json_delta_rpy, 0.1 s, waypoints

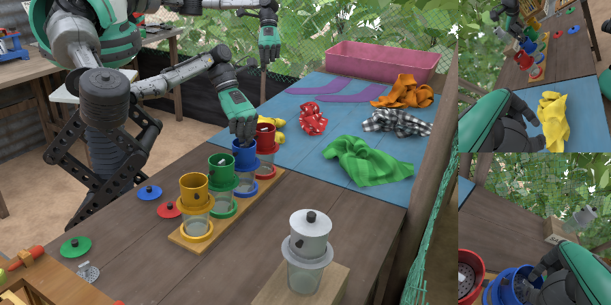R 452 -266 171, -1 0 -100, 61 -79 0, 3, tips 17 33 124, 16 57 126, 7 45 62, -10 43 56, -22 41 51. L 507 196 221, 0 0 -100, 0 100 0, 5, tips 15 -32 124, 15 -61 125, 6 -44 74, -10 -40 66, -21 -39 60. Base. Camera 470 -1146 649, -6 86 -51, 100 6 -1

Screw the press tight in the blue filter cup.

{"right": {"position": {"x": -0.5, "y": 0.5, "z": 8.5}, "grip": 0.06, "thumb": {"thumb_x": 0.1, "thumb_y": -1.3, "thumb_z": 0.0}, "index": {"index_x": -0.1, "index_y": 2.9, "index_z": 0.0}, "middle": {"middle_x": 0.0, "middle_y": 0.0, "middle_z": -0.1}, "ring": {"ring_x": -0.2, "ring_y": -0.6, "ring_z": 0.2}, "little": {"little_x": 0.6, "little_y": -0.4, "little_z": 0.3}}, "left": {"position": {"x": 0.0, "y": 0.4, "z": -0.2}, "rotation": {"roll": 0.0, "pitch": 0.0, "yaw": -0.3}, "thumb": {"thumb_x": 0.2, "thumb_y": -0.1, "thumb_z": 0.0}, "index": {"index_x": -0.3, "index_y": -0.7, "index_z": -0.1}, "middle": {"middle_x": -0.1, "middle_y": 0.0, "middle_z": 0.1}, "ring": {"ring_x": 0.0, "ring_y": 0.1, "ring_z": 0.0}, "little": {"little_x": 0.4, "little_y": 0.2, "little_z": 0.2}}, "base": {"forward": -0.2, "left": 0.2, "turn_left": 0.0}}
